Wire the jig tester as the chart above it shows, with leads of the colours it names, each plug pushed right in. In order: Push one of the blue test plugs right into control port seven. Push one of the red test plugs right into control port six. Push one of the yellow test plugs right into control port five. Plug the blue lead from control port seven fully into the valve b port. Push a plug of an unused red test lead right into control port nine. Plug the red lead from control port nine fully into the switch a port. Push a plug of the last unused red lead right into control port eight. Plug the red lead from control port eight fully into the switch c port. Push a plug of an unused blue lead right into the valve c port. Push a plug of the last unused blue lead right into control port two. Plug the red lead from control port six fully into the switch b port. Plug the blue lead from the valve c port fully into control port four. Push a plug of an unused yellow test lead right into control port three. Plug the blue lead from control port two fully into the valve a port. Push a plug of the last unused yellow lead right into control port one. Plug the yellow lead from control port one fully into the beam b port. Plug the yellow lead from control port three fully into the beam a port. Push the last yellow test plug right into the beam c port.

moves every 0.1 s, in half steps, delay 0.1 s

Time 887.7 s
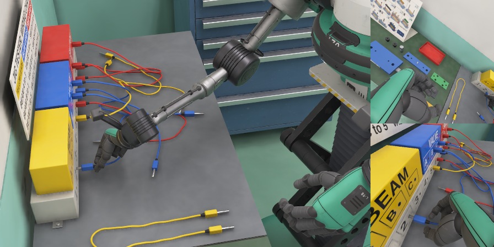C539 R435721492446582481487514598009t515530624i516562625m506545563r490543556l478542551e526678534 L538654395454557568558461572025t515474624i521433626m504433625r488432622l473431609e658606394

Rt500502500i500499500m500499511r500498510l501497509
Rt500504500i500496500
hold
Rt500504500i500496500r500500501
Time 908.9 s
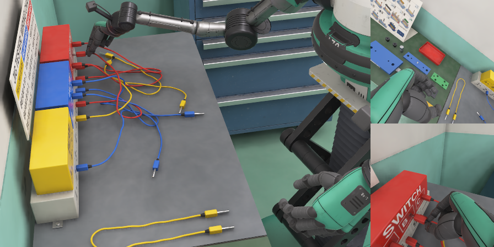C539 R417704603445582487478502598000t515538625i516556626m506543574r490540566l479539559e534680582 L538654395454557568558461572025t515474624i521433626m504433625r488432622l473431609e658606394

Rt501510497i501493497m501500498r500501498l500501498
R498500500m501500497r500500497
R496500499m500500497l500500497
R491498498m500500497r500500497l500500498
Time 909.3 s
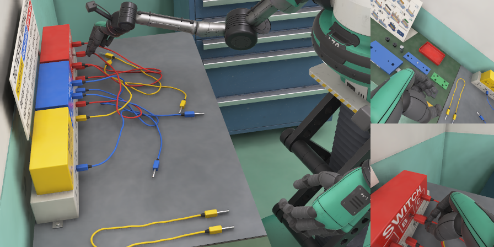C539 R416704603445582487478502598000t515539624i517554625m507543571r490540563l479540557e534680582 L538654395454557568558461572025t515474624i521433626m504433625r488432622l473431609e658606394

R487498497l500500498
R485500497m500501498r500501498
R485502497
R481502496
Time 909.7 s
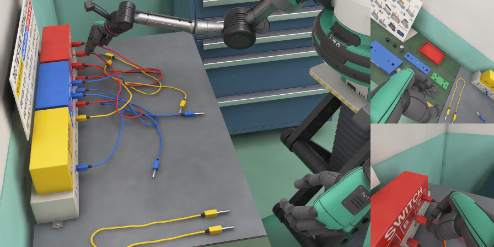C539 R415704603445583487479502598000t514540624i517553625m506544569r490541561l478540555e532679582 L539654395454557568558461572025t515474624i521433626m504433625r488432622l473431609e657606394

R478502495
R476502494
R473502492
R471502493
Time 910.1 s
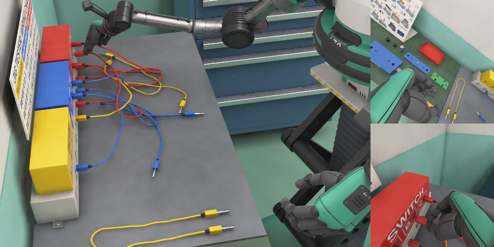C539 R414704603445583487479502598000t514540624i516553625m506544569r490541561l478540555e531678581 L539654395454557568558461572025t515474624i521433626m504433625r488432622l473431609e657606394

R478502495
R482500494
hold
R482502494
